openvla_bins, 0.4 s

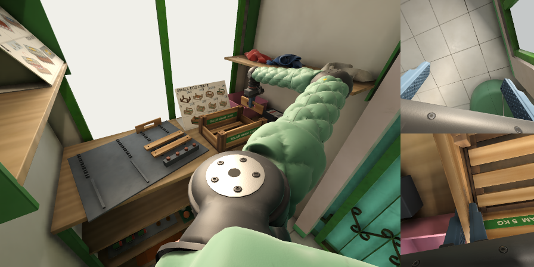R 343 -189 1122, 7 80 59, -86 35 -38, 8. L -531 732 6, -11 89 44, 7 -44 90, 110. Base. Head -72 34. Camera 660, 0 -83 -56

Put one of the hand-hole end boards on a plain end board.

135 131 132 127 132 130 0 128 128 128 128 128 128 255 128 128 128 128 128
